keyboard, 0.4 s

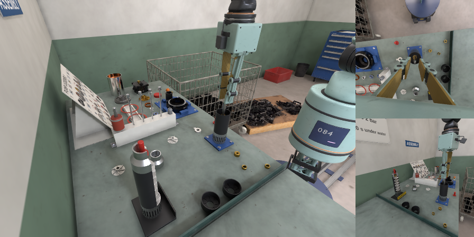R 181 277 580, -1 100 0, 29 0 -96, 31. Base. Camera 508, 0 55 83, 100 1 0

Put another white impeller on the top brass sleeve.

> a29 r19 w1 q1
